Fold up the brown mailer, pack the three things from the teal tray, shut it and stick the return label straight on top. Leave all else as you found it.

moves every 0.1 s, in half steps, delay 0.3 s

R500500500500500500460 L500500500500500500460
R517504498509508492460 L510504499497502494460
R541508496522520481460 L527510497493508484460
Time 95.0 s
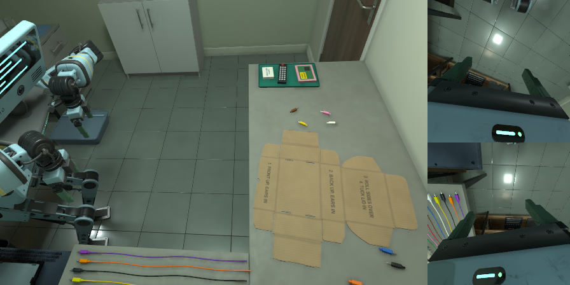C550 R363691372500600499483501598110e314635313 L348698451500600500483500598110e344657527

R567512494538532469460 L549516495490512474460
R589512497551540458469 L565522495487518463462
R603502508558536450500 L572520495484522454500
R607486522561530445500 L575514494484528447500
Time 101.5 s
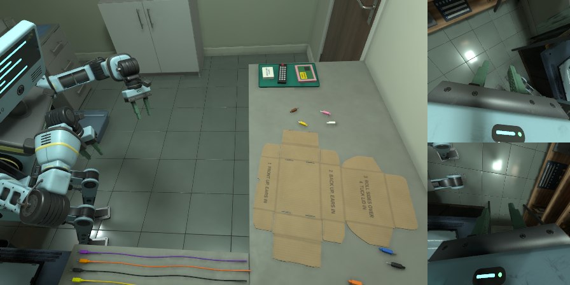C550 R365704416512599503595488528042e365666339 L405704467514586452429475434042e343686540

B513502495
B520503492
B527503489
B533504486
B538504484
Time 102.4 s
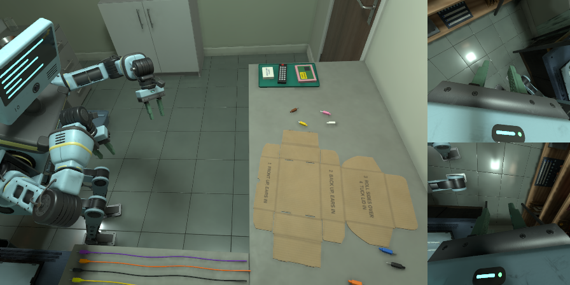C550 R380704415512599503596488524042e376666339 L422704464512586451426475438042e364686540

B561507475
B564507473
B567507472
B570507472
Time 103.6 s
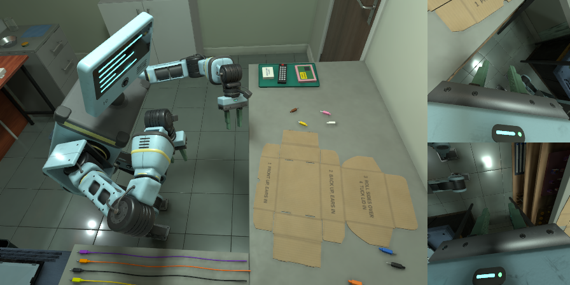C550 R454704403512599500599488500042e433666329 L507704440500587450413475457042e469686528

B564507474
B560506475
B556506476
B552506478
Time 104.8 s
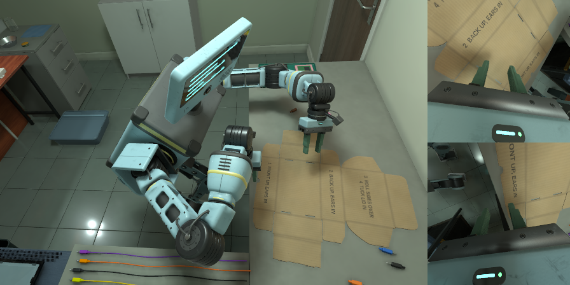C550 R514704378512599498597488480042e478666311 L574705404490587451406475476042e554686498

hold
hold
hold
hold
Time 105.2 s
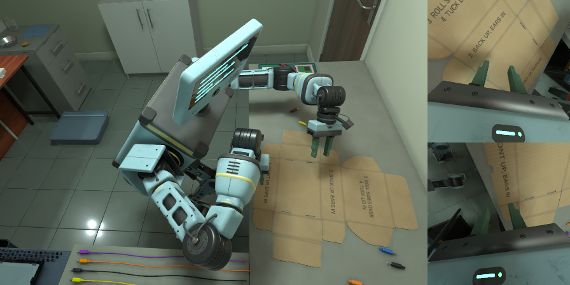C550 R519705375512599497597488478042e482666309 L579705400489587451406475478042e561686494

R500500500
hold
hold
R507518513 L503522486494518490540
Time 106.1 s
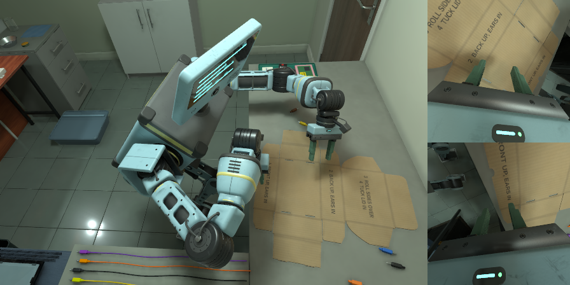C550 R520708379512599497597488478042e484668310 L579709397489585449402481491063e561689493

R512552519502500501500e516522512 L498548478496514491500
R507538504 L497540485
R503526499 L498530492
R500518500 L499524497
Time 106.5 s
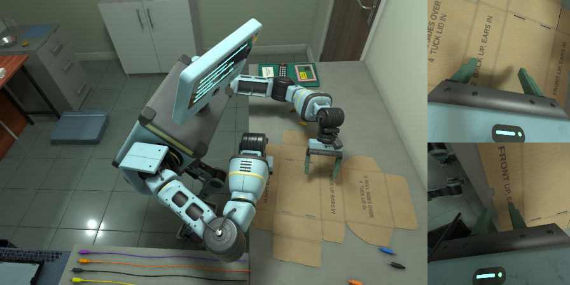C550 R525723386510599497597489478042e493675316 L580722389487582444402499520090e560698489

R500514500 L500522500
R500514500 L501528503
L501530503
R501506498
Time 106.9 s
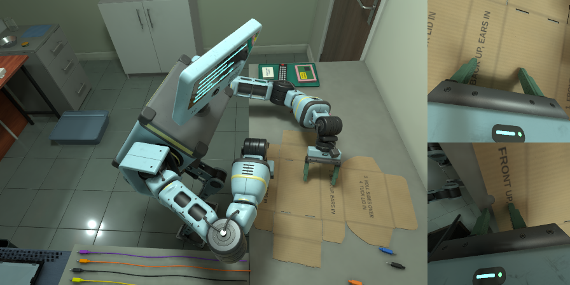C550 R526729387510599498597490478042e494678316 L579728387487582444403500522090e559701488

hold
hold
R512506495 L501534503
R523506492 L499536502
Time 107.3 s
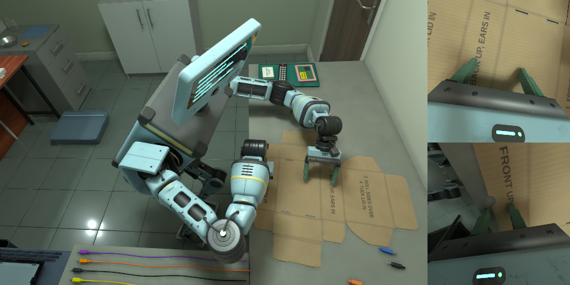C550 R526731387510599498597490478041e494679316 L579728387487581442403500522090e559702488

R533506491 L496538502
R530506492 L492538502
R525506493 L489538503
R522504494
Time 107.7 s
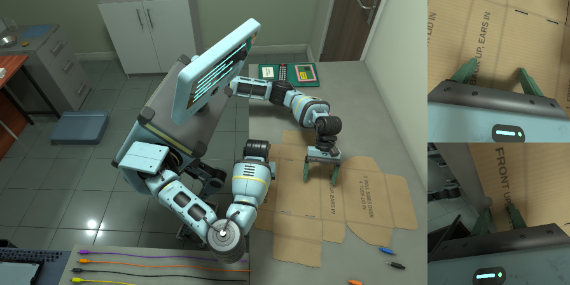C550 R528731387509600498597491478042e494679316 L579728387487580442402500522090e559702488

R521500496
R521492496
R523486497
R523482497
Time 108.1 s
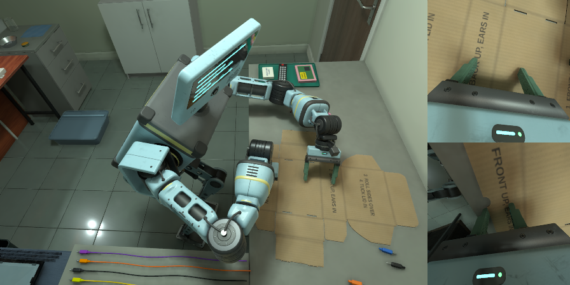C550 R529731386507600498597493479043e494680317 L580728388488581442402500521089e559702489

R523478497
R525474496
R528468495
R531464494499502490500
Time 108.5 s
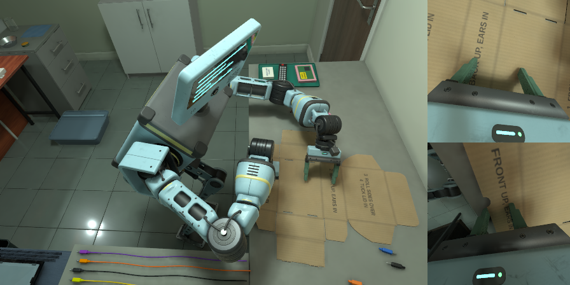C550 R529729386507600498598493479043e494679317 L580728388488581442402500521089e559702489

R538458494497502480500
R546456492495504468500
R553460491493504459500e492472498
R560468488493502459500e491472495
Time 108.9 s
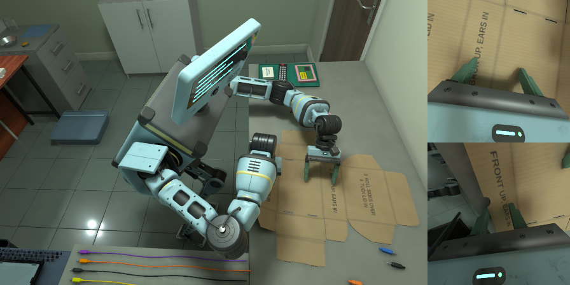C550 R531721385509600497597491480043e495676317 L580728388488581442402500521089e559702489

R568482486494502462500e497488498
R573500484495502468500e501504498
R573522484496502475500
R568542486496502482500
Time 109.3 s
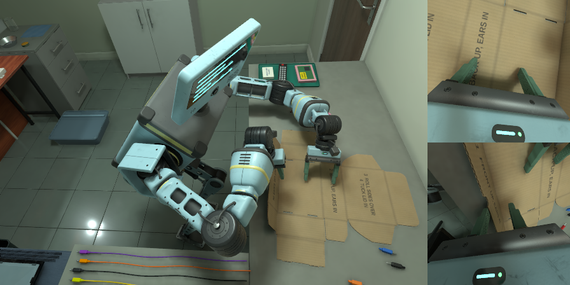C550 R540711383532594492592467480042e493669317 L580728388488581442402500521089e559702489

R553560488497502489500
R535566490
R520546493
R509518496
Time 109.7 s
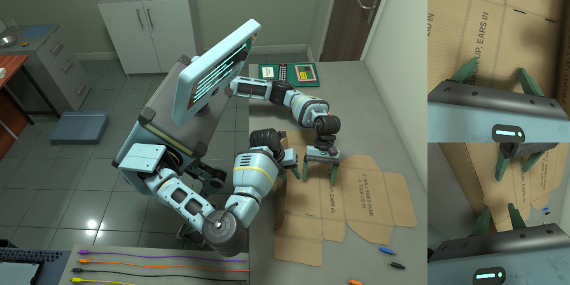C550 R554711380549587490584450480040e493670317 L578728388487581442403500523090e559702489

hold
hold
hold
hold
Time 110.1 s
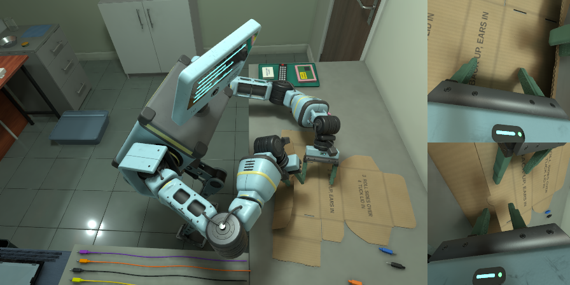C550 R557718380549586489584449481041e495674318 L578728388487581442403500523090e559702489

hold
R491488500503500515500
R478464502505500528460
R472446500507504532500
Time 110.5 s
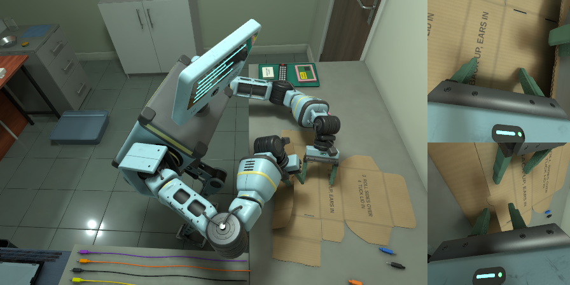C550 R557718380549586489584449481041e495674318 L578728388486581442403500523090e559702489

R469442498509510528500
R470458492511520522500
R471482482509532512500
R470496472510544506500e479490484
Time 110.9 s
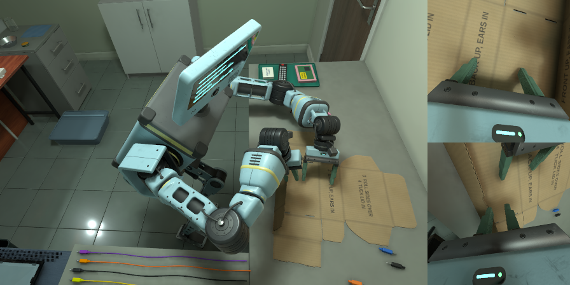C550 R552709380532594492591467477019e495670319 L578728388487581442403500522090e559702489

R466500467511552504500
R462502465512560502500
R459506463512564502500
R458506460512564502500
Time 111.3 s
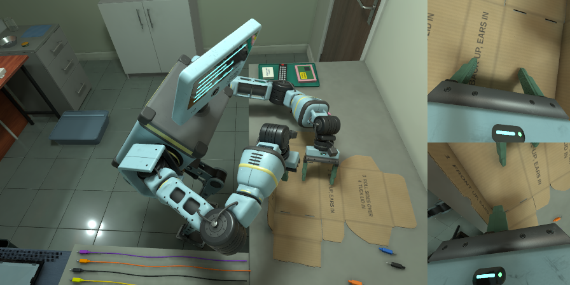C550 R545705376523597493584477451000e492667317 L578728388487581442403500522090e559702489

R458504460514564503500
R460504461514566503500e453498469
R459504463511564504500
R464504466510558503500
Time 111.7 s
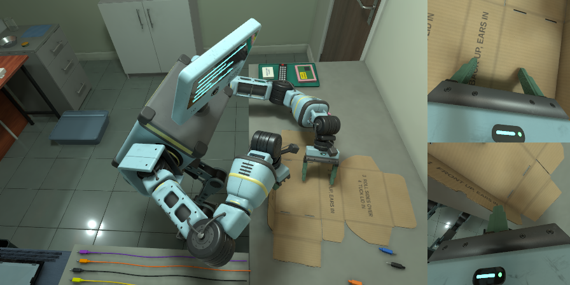C550 R535705368518598493552484416000e485667311 L578728388487581442403500522090e559702489

R468504468510552503500
R474508474510544503500
R479516477508538502500
R482536476506532501500
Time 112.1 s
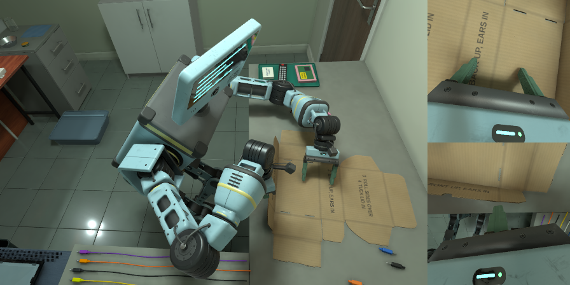C550 R526706361513599495509493401000e475667305 L578728388487581442403500522090e559702489

R486556476506526501500
R495580481503516502500
R504592484501506498500e483534490
R525568475499500493500e483528490
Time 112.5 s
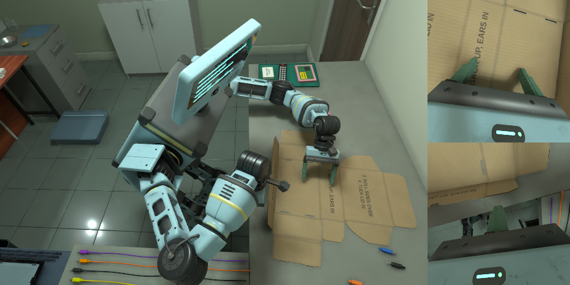C550 R521711356511599497482499402000e467671300 L578728388487581442403500522090e559702489

R546532467499498486500e490518497
R564508467505498487500e497510498
R570496478514498492500
R573490493520498502500
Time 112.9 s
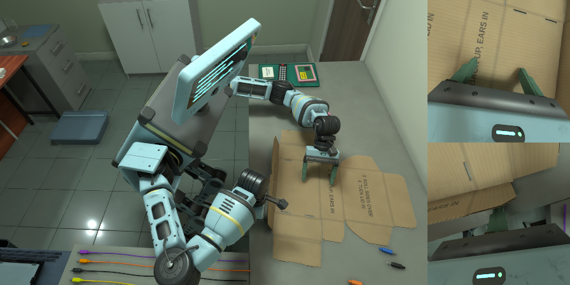C550 R523726351514599497478500403000e463678298 L578728388487581442403500522090e559702489

R572488511524498511500
R567488531520498518500
R556490548512498523500
R539496561501498523500
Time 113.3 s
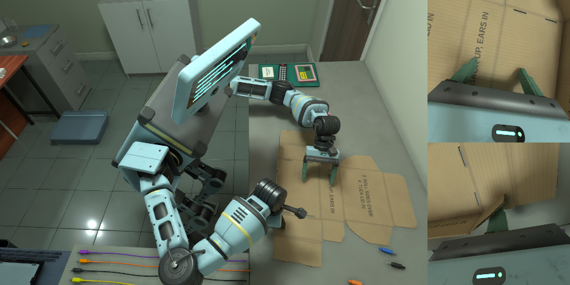C550 R537725348516598508479511403000e465680298 L578728388487581442402500522090e559702489

R523504568493498521500
R505514569487500515500e564482550
R489520565483500509500
R478520552487500507500
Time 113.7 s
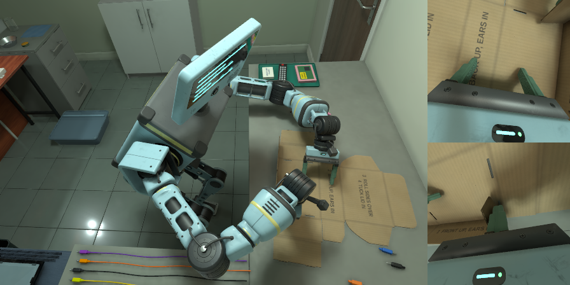C550 R547724359500599514478514403000e482679307 L578728388487581442402500522090e559702489

R474518538490500506500
R485512519
R496506507
hold
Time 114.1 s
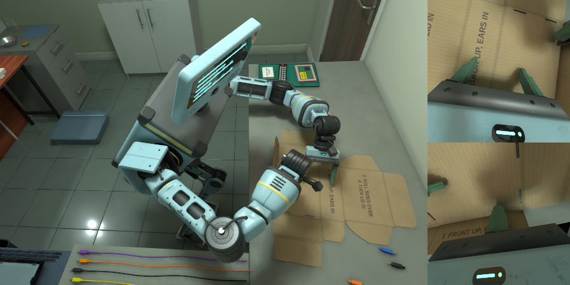C550 R544727372493600504478502403000e493676316 L578728388487581442402500522090e559702489

R504502498
R508494493
R512484486503500499500
R517474482505500498500
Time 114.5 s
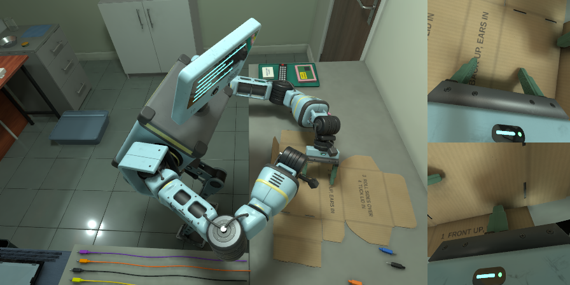C550 R543728374492600502478500403000e494676317 L578728388487581442402500522090e559702489

R521468480505500498500
R518460480504500498500
R515452481504500498500 L500534500
R511450481505500498500 L500522500
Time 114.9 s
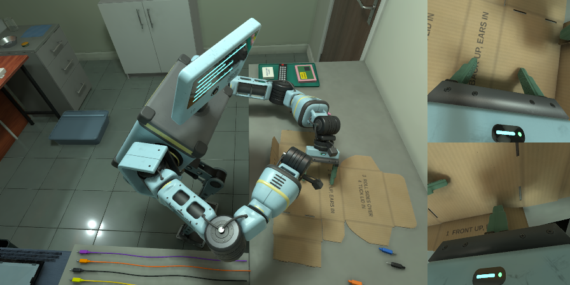C550 R545723371493600505478503403000e493675316 L578728388487581442402500522090e559702489

R512452484504500500540 L500508500
R521460487503500499540 L502490501
R532474488499500497540 L500470504503498499460
R541498493498500496540 L496450516503492502460
